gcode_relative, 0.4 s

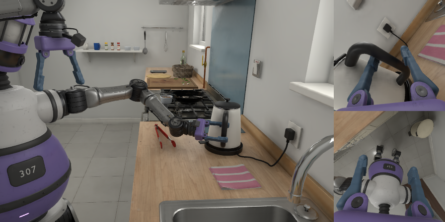R 372 56 397, 0 0 -100, 0 -100 0, 100. L 572 637 131, 90 44 0, 35 -72 -60, 56. Camera 1018 -247 536, -62 72 -31, 75 66 1

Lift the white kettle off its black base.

T2 G91 G1 X-0.7 Y-0.1 Z-0.1 A0.0 B0.0 C0.2 S40.0
